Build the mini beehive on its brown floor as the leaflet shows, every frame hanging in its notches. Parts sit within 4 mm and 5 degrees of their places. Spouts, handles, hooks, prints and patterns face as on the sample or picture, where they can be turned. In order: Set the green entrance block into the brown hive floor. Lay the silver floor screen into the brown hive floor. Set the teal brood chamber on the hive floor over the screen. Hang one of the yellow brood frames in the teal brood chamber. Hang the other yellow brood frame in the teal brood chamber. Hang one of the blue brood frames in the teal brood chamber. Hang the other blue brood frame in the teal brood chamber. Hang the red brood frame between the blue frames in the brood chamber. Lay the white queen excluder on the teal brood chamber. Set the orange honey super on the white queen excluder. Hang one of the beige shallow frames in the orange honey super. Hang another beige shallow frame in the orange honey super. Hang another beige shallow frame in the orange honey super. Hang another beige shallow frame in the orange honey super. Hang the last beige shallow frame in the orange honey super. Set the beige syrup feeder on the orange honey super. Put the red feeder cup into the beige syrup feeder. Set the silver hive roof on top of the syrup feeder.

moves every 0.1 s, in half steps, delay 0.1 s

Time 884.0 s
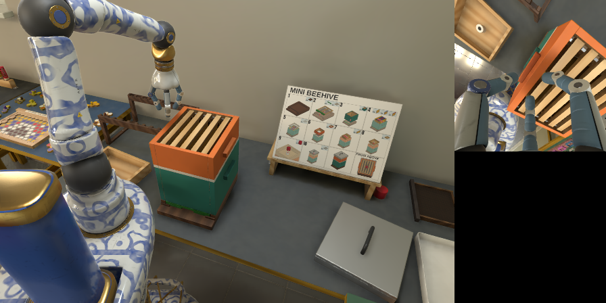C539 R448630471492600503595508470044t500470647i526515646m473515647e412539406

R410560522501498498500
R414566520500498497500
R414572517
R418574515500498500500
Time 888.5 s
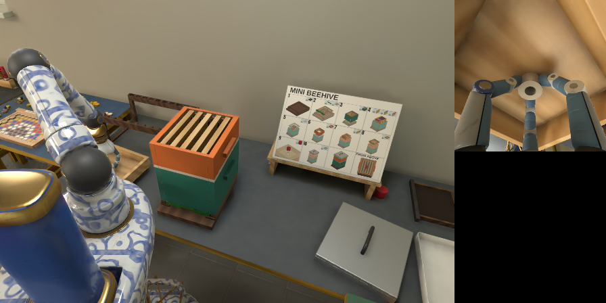C539 R378703484501600500598500482029t500478646i520511645m480512645e370574437

R506390499500478500500t500521489i474485484m525485484
R506388499498472499500
R510390500498470499500
R513390500498468499500
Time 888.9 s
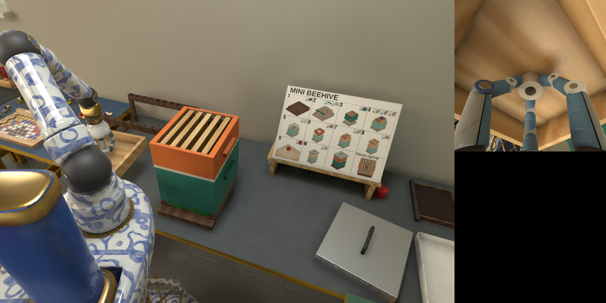C539 R379681484500600501600500501029t500478645i520511645m480512645e375560426

R517388498498466499500e535448451
R521390499500466500500
R524392498500466500500
R531394499498468499500
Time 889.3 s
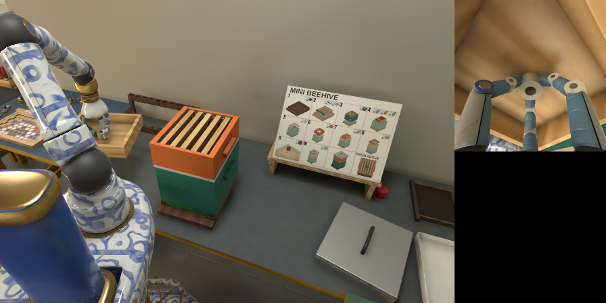C539 R383658483500600501597500526029t500478645i520511645m480511645e385549416

R537394498498468499500
R542398497498466499500
R554402496498466499500
R564410496500466500500
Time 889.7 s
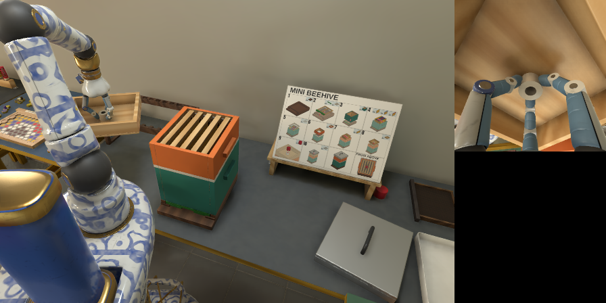C539 R391639482500600500589500546029t500478645i520511645m480511645e393543410

R575420494500466500500
R586434493500468497500
R596450493500468497500
R603464491498466499500
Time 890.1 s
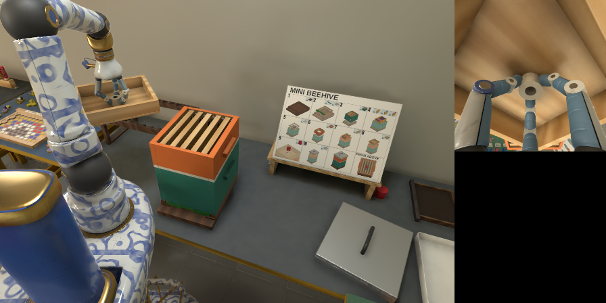C539 R407624481500600500575500566029t500478645i520511645m480511645e405539403

R606476490500466500500
R609486490500468500500
R608490487498468499500
R606492483500468497500
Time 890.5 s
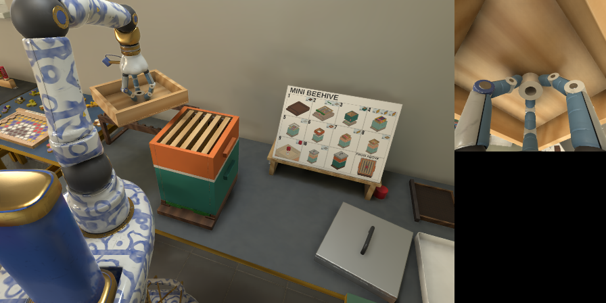C539 R430620478499600500557501582029t500478645i520511645m480511645e411538401

R607494479500468497500
R604496469501466498500
R599500463501466498500
R597506456500468497500
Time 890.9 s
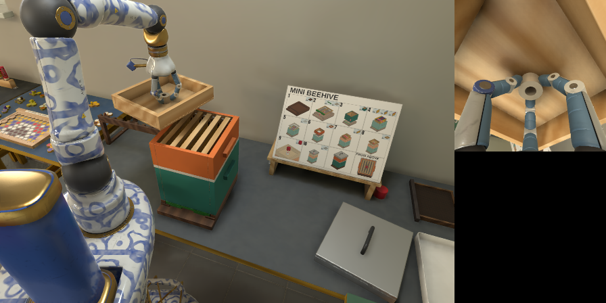C539 R452619473499600501535500594029t500478645i520511645m480512645e415538402

R593514450498468499500e510502510
R589524450498470499500e508504516
R578530454498476499500
R553534467500486497500
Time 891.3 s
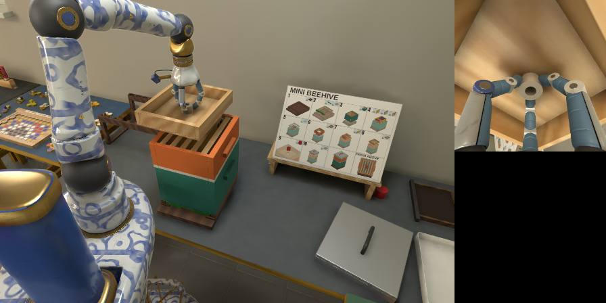C539 R471624462499600500513500599029t500478645i520511645m480512645e418538404

R526532482
R509518494
R501504498500500500500
hold
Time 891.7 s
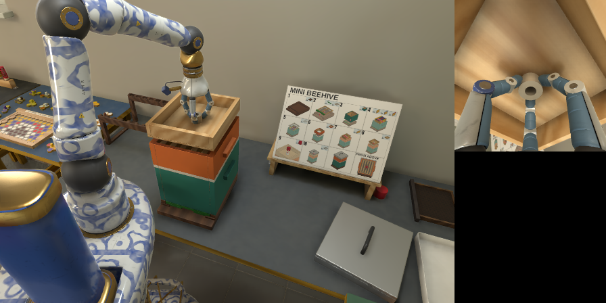C539 R477630459500600500509500600029t500478645i520511645m480512645e419539408

hold
R500506503
R500514503502502501500t500520490i475484483m526485484
R502518501
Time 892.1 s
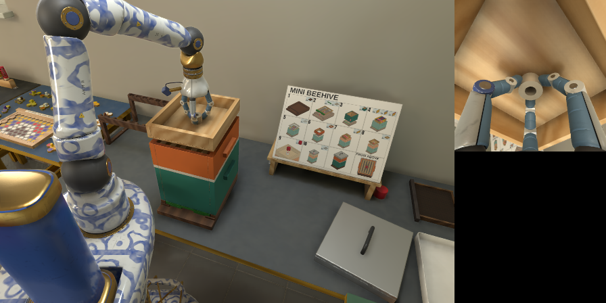C539 R477631459500600501509500600029t500478645i520511645m480512645e419539408

R500516500500500500500
R498516499
R500518500t500515493i480488489m520489489
R500512500t500505498i493496497m507496497
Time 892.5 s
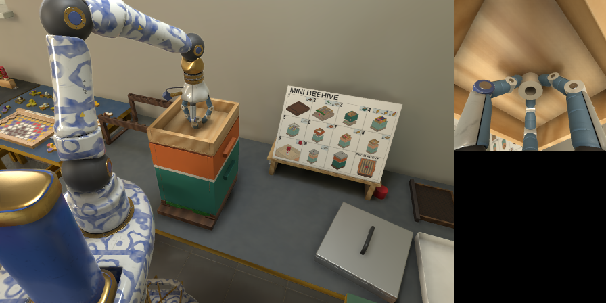C539 R477635459499600501510499600029t500478645i520511645m481512645e420540410

R500504500t500499500i500501500m499500500
Rt500499500i501501500
Rt500498500i501501500m499501500
Rt500498500i502501500m498501500
Rt500497500i503501500m497502500
hold
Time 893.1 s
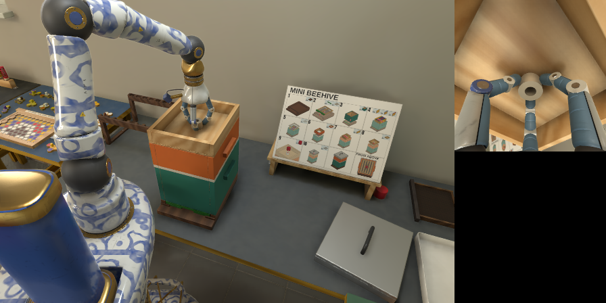C539 R477636459499600501510499600035t500474646i523513646m478513646e420540411

Rt500497500i502501500m498501500
R500494500i502502501m498501501
R500482500t500498501m498501501
R501468498t500498501
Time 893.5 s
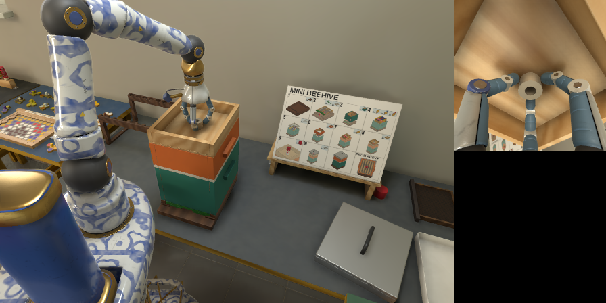C539 R477635459499600501510499600041t500471646i525514646m475515646e420540411

R501454498
R500444500t500494500i505503500m495503500
R500436500t500491500i508505500m492505500
R500444500
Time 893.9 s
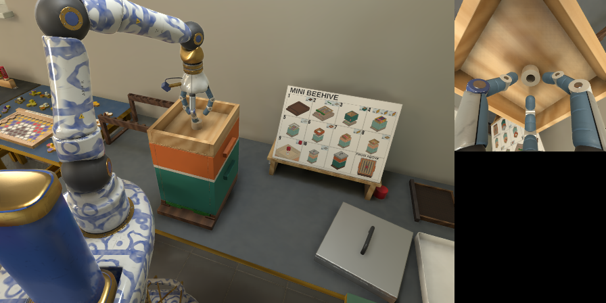C539 R477623459500600501510499600052t500465647i529517647m471517647e420539405

R500458500
R500476500m498501500
R500490500
hold
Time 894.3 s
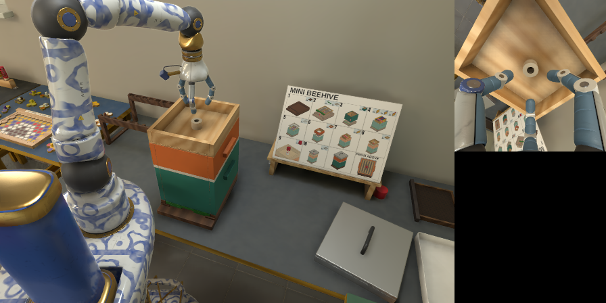C539 R477617459499600501510499600062t500461647i534520647m467520647e420538403

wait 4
R499500502
hold
R500500500
hold
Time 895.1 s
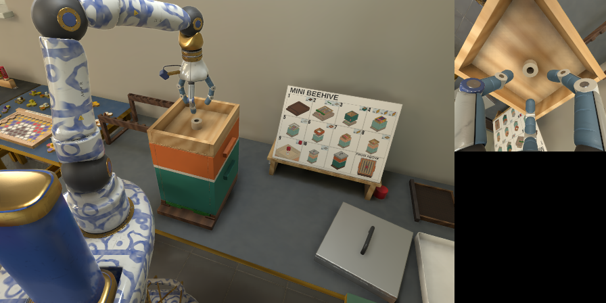C539 R477617459499600501510499600062t500461647i534520647m467520647e420538403

hold
B500498498
B500494494
B499487487
B498479480
B497472473
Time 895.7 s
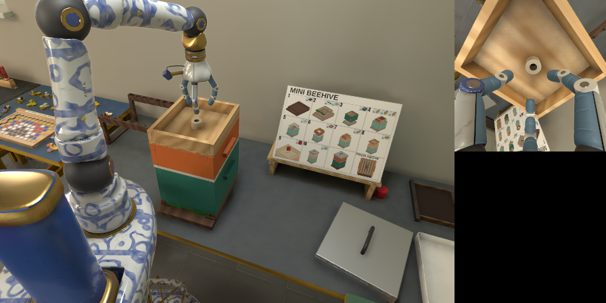C539 R483617457500600501512499599062t500461647i534520647m467520647e427538402

B497466467
B496460462
B496456458
B495452454
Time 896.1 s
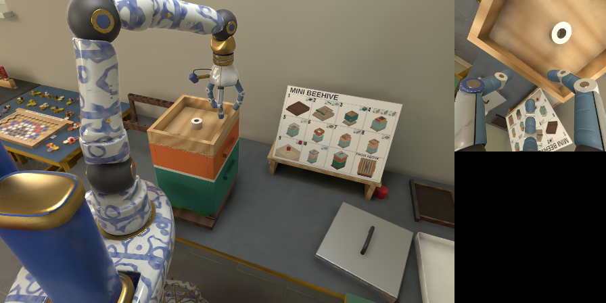C539 R503617450500600501521499598062t500461647i534520647m467520647e441538400

B495449451
B494447450
B494447449
B494447449
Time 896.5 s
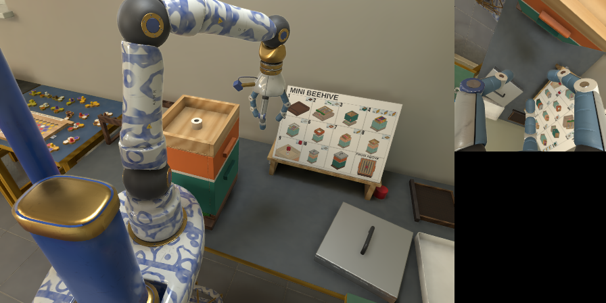C539 R535617434500600501535499594062t500461647i534520647m467520647e466538394

B494448450
B494451452
B495454456
B496458460
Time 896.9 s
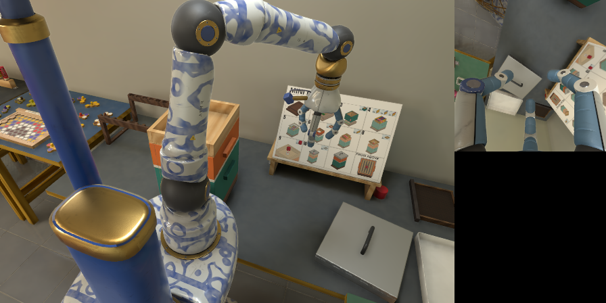C539 R569617410500600501550499587062t500461647i534520647m467520647e497538381

B497463464
B497469470
B498475476
B498482483
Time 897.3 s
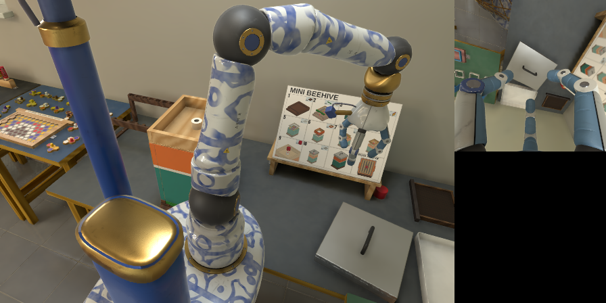C539 R586617394500600501557499582062t500461647i534520647m467520647e509538374

B499490490
B501496495
R499500502500500500500 B507497492
R500500503 B516494484
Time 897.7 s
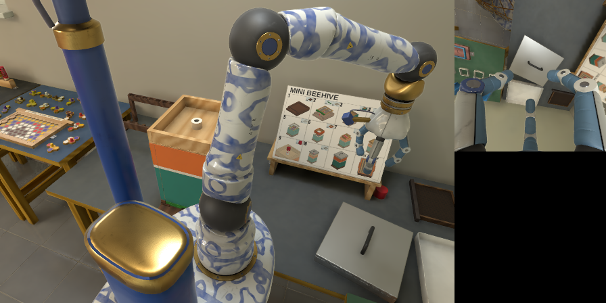C539 R592617388500600501560499580062t500461647i534520647m467520647e515538370

B526489474
B534485466
B538483462
B539483460
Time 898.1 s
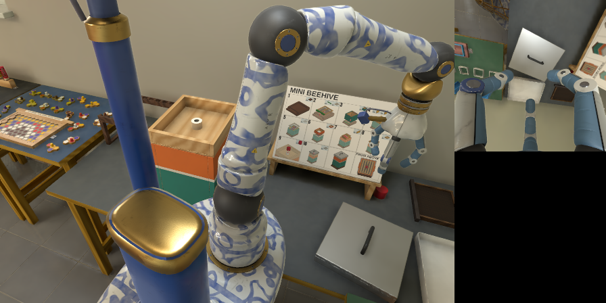C539 R604617387500600501566499575062t500461647i534520647m467520647e525538375

B537484462
B532486466
B525489474
B516493483
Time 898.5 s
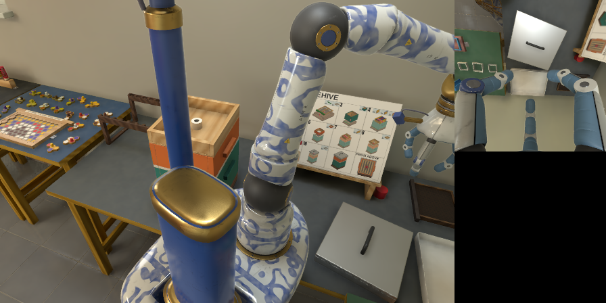C539 R624617384500600501575499567062t500461647i534520647m467520647e546538381

B507497493
hold
hold
hold
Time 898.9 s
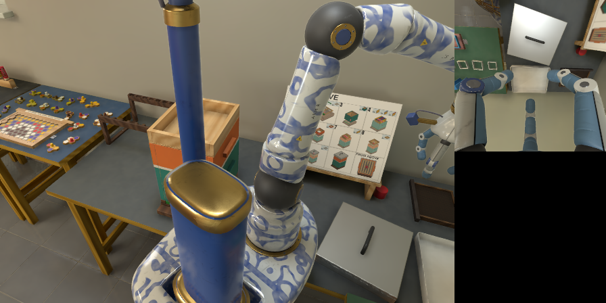C539 R627617383500600501576499565062t500461647i534520647m467520647e548538382

hold
hold
R500502503
R504514511
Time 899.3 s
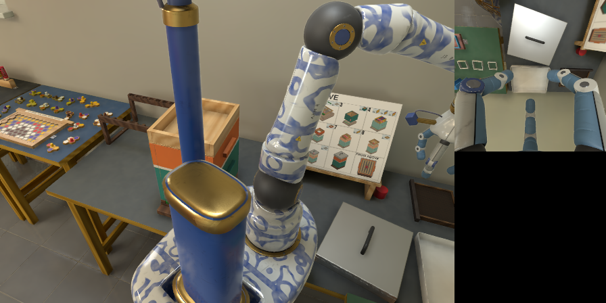C539 R627617383500600501576499565062t500461647i534520647m467520647e548538382

R510528520500496500500
R514536528500484497500
R517538531501472496500
R517536531502464494500
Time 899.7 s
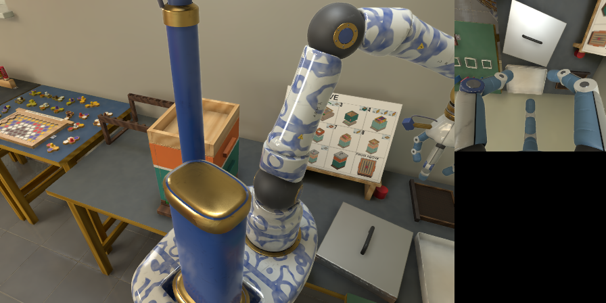C539 R629623388501600501570499571062t500461647i534520647m467520647e550539385

R520534530503462492500
R520536530503462492500
R520536530504464495500
R521534531504464495500
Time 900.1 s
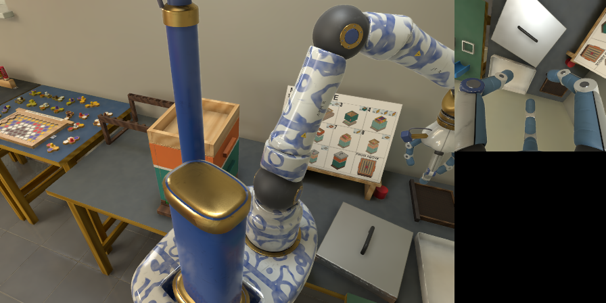C539 R634631394505600504548494588062t500461647i534520647m467520647e554541389

R523532530505464494500
R523532530505462494500
R523532530504462495500
R524534531504464495500
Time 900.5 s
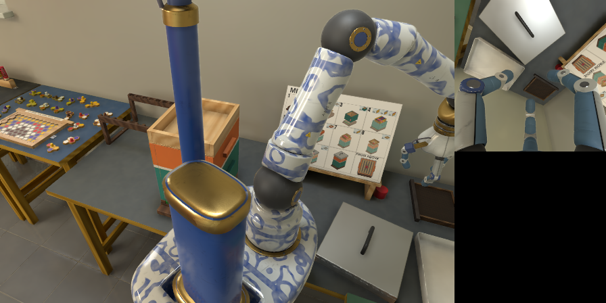C539 R639638401507599508522491597062t500461647i534520647m467520647e559544393

R525534529506464495500
R524532528506464495500
R523532530505464496500
R524532531505462496500
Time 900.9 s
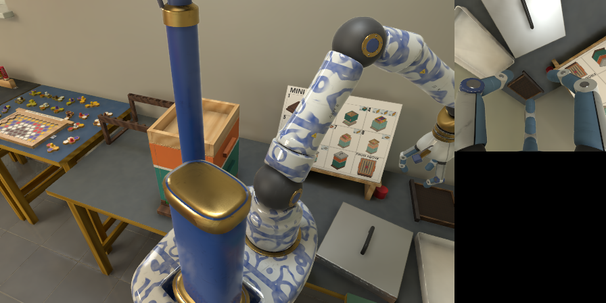C539 R644645407507599513495487599062t500461647i534520647m467520647e566547395

R523534530507462498500
R523534530507464498500e534524511
R523534530507464498500
R524534531507464498500
